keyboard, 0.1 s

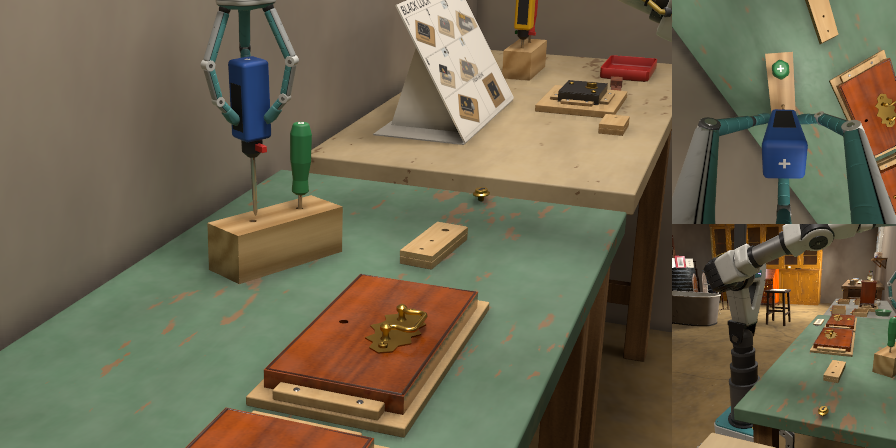R -112 364 1473, 3 100 0, 14 0 -99, 40, tips 0 -28 198, 22 15 199, -22 12 199. Base. Camera 1428, 0 33 94, 100 -1 0

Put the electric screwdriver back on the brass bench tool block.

> f2 j1 x15
